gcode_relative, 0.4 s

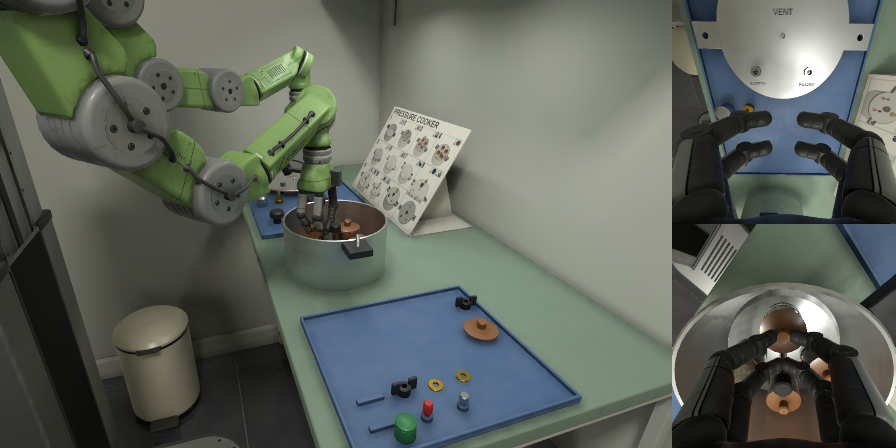R 440 115 88, 0 0 -100, 69 73 0, 11, tips 19 -13 146, 18 13 146, -18 3 146, -18 -7 146. L 503 531 154, 0 0 -100, 100 -1 0, 24, tips 18 20 131, 18 -20 131, -18 -20 131, -18 20 131. Base. Camera 225 -689 465, 28 87 -41, 95 -31 -1

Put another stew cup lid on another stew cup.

T1 G91 G1 X-0.1 Y0.2 Z1.4 A0.0 B0.0 C0.0 S17.6
T1 M100 (thumb) 0.2 -18.1 6.8
T1 M100 (index) 0.0 25.1 9.3
T1 M100 (middle) 0.0 25.3 12.6
T1 M100 (ring) 0.0 -25.0 11.7
T2 G91 G1 X0.0 Y0.0 Z0.0 A0.0 B0.0 C0.0 S24.2
